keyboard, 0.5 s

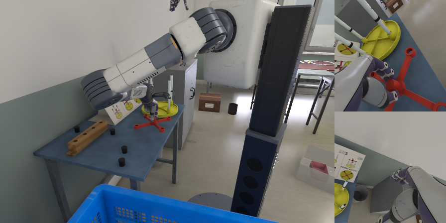R 70 -100 1303, 0 100 0, -78 0 63, 96, tips 15 -12 123, 21 106 124, 4 106 125, -13 107 122, -28 104 102. L -72 459 935, 0 100 0, -17 0 -99, 20, tips 15 -28 124, 24 -62 125, 6 -63 125, -10 -42 56, -22 -42 51. Base. Camera 1273, 0 41 91, 100 -1 0

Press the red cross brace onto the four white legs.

L> d13 r50 w27 q1 x15 thumb 0 -3 -1 index -1 1 -1 middle 0 1 -1 ring -1 -2 -1
